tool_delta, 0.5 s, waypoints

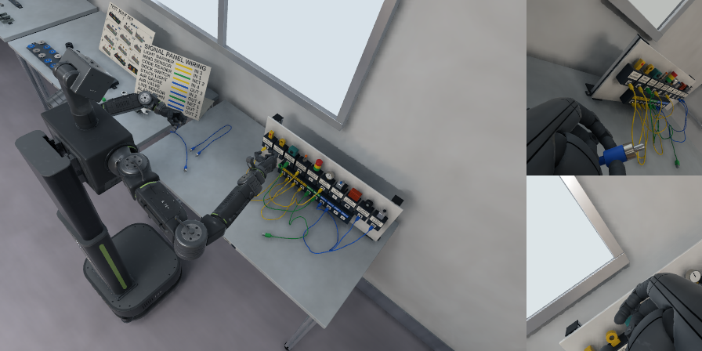R 132 1000 875, -21 26 94, 97 0 22, 14, tips 14 21 90, 14 58 92, 5 36 63, -9 34 55, -18 33 50. L -241 1166 1132, 44 23 -87, -85 -20 -48, 2, tips 14 -30 90, 15 -51 91, 6 -38 53, -8 -36 46, -18 -36 42. Base. Camera 1390, 10 79 60, 99 -13 0

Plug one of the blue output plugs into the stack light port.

R500500500500500500501t500499500i500500500m500500500r500500499l500500500 L616523471497519504498t501490495i502509495m500500500r500500500l500500500 B500500500
